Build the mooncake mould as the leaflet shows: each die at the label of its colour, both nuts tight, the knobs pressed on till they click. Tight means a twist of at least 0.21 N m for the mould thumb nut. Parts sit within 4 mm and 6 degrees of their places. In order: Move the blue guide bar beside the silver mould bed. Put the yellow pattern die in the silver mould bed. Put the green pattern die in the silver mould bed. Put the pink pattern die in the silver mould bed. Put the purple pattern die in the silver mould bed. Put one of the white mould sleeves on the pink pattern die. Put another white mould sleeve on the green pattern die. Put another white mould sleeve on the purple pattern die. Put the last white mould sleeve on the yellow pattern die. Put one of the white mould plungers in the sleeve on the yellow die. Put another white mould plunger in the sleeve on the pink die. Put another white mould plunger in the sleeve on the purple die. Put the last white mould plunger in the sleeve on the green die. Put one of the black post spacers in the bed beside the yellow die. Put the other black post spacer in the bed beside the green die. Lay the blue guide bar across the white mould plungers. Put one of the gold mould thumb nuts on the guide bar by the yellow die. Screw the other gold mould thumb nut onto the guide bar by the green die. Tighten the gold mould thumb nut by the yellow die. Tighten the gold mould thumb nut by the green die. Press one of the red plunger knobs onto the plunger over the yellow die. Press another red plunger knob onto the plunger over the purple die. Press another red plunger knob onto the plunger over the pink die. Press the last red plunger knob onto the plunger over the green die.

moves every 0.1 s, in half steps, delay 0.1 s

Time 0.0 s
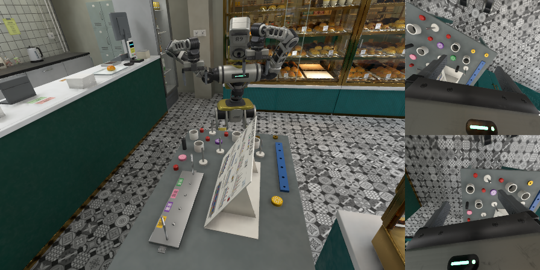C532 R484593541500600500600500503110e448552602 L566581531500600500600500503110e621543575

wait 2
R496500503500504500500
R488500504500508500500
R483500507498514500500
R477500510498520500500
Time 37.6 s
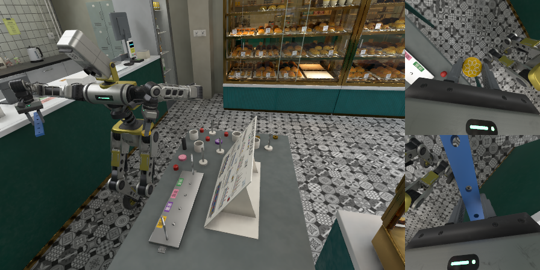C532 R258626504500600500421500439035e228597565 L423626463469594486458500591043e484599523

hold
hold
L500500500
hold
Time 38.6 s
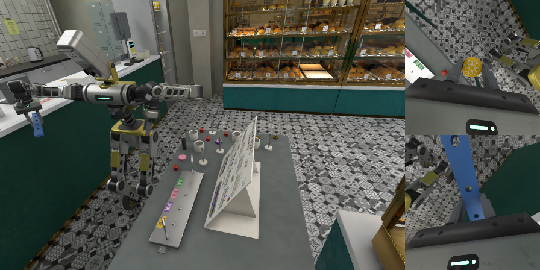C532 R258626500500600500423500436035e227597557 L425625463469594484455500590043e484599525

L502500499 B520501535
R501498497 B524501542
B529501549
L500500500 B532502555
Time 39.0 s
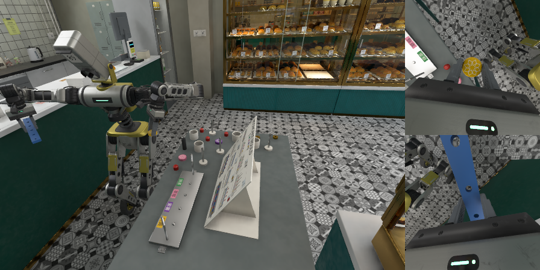C532 R263626482500600500429500429035e225597538 L432625462471594482447500585043e485599529

B535502560
B538502565
B541503570
L502502500 B543503574
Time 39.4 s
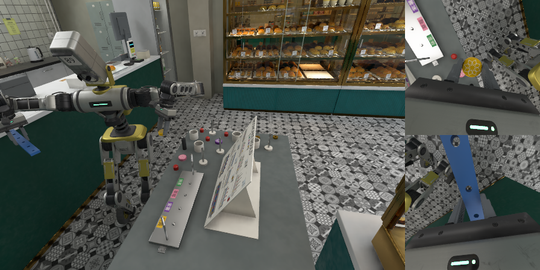C532 R278626446500600500446500416035e231597487 L448625462476594476430500572043e485599540

B544503577
R502498500 B545503579
B546504580
L500500500 B547504581
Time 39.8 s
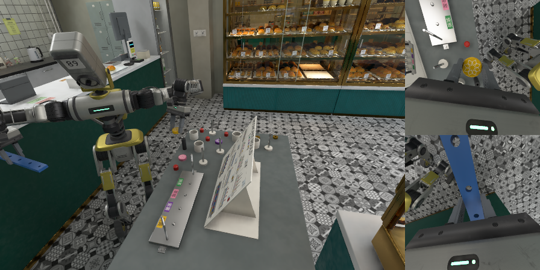C532 R304626410500600500468500405035e248597438 L465626467482594471415500553043e482599551

B547503581
B546503580
B545503578
B544503575
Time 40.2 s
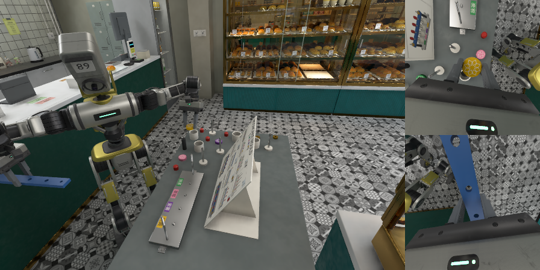C532 R339626380500600500492500400035e278597394 L481625475490594467405500530043e476599561

B542503572
B540503569
B537502565
B534502559
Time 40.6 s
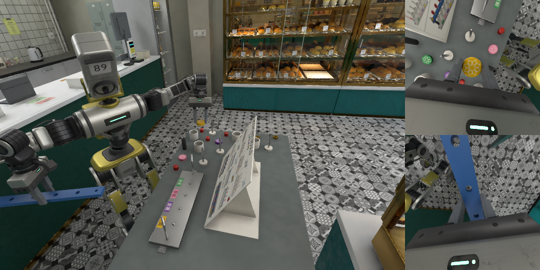C532 R376626362500600500514500401035e312596362 L493626486497594466400500508043e470599569

R497500500 B531502553
B527501547
L500500500 B523501540
B519500533
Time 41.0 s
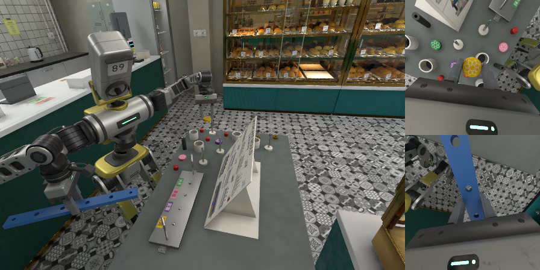C532 R404626354500600500530500405035e339597346 L500626495503594466400500493043e464599573

B515500526
B511500518
R497498500 B506500510
L500500500
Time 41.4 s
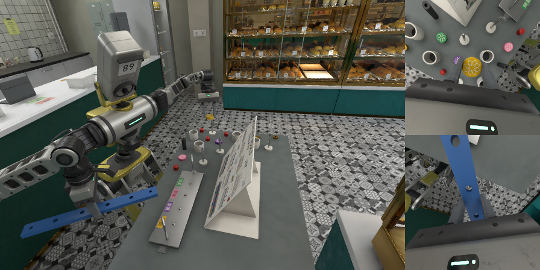C532 R417626352500600500536500407035e350597340 L503626499505594466401500485043e462599574

hold
R498498501
hold
hold
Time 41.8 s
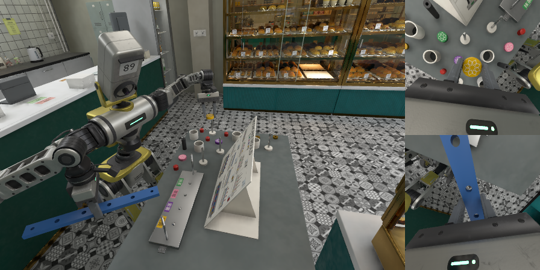C532 R416626352500600500537500407035e350597340 L503626499505594466401500485043e462599574

E501500
E514503
E540509
E567515
E581518
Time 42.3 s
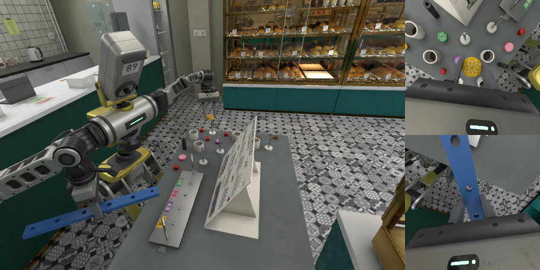C532 R416626352500600500537500407035e350597340 L503626499505594466401500485043e462599574

E573516
E547510
hold
hold
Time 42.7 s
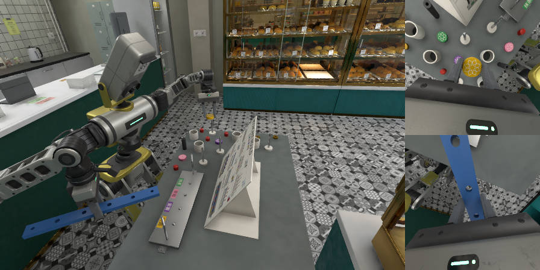C532 R417626352500600500537500407035e350597340 L503626499505594466401500485043e462599574

hold
hold
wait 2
R508498493 L499492498
R522500484 L498484492
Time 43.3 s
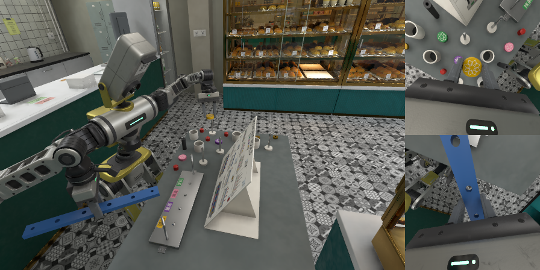C532 R417626351500600500537500407035e351597340 L503625499505594466401500485043e463599574

R539504472 L494480477500502500500
R555510461500502500500 L488480458500504500500
R567518453 L481488435500506500500
R573526447 L477498415500508500500
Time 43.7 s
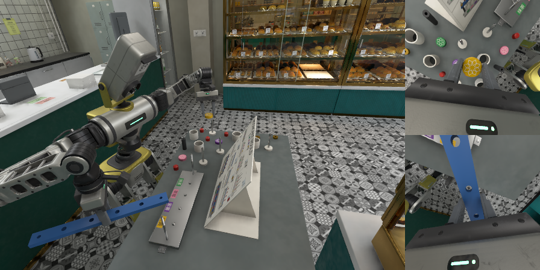C532 R428628343500600501536501407035e359593337 L500621490505594466401500488043e472598569

R573540447 L474506406500508500500
R568552451497502499500 L472512400498508501500
R561564455e548498493 L471514398498508501500
R558570458499502498500 L472516400498508501500
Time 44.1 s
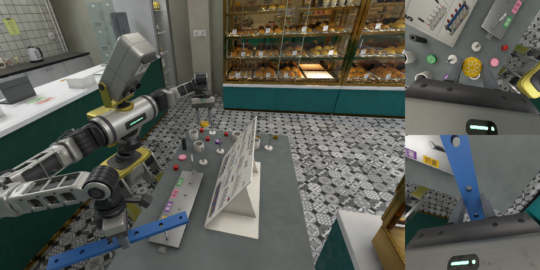C532 R442638333500600500535500406035e369592335 L495623471502594466400500493043e487598559

R557574461 L472518400500508500500e571494408
R553578462 L472518400500508500500
R549578463 L472518400498508501500
R545574469 L472520400498508501500
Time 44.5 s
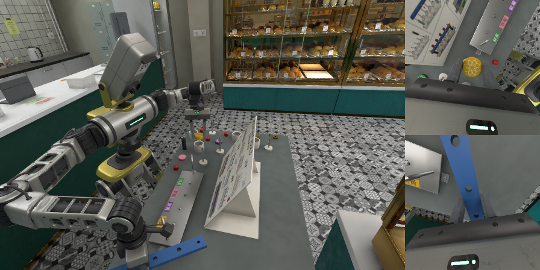C532 R455657323500600500534500406035e384596333 L487627446500594466400500500043e506597531

R534566476 L472522402498508501500
R524556482 L472524402499508498500
R511540490500502500500 L473530404499508498500
R505524496 L474534406498508501500
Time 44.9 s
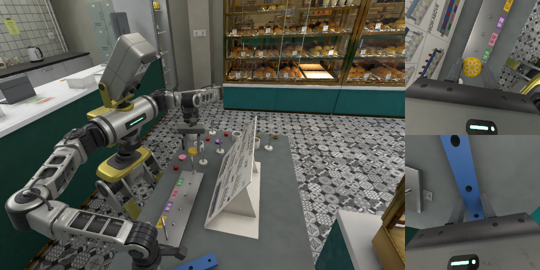C532 R461669319500600500534500406035e391600334 L481632426498594467400500506043e510598512

R503512501 L476538407498508501500e498512408
R501504502 L476542407498508501500e490510411
L476544407497508499500
L476544407497508499500
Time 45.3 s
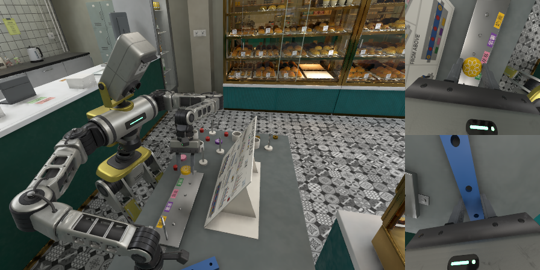C532 R461672319500600500534500406035e392601334 L475643403495594466401500513043e508601485

L476544407500508500500
L477544409500508500500
L477544411497506499500
L478546413497506499500
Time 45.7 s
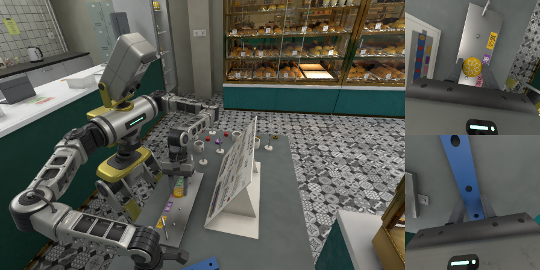C532 R461672319500600500534500406035e392601334 L469651385494594467402500518043e503605471

L484542423498506501500
L486538437498506501500
L493530460
L497520478
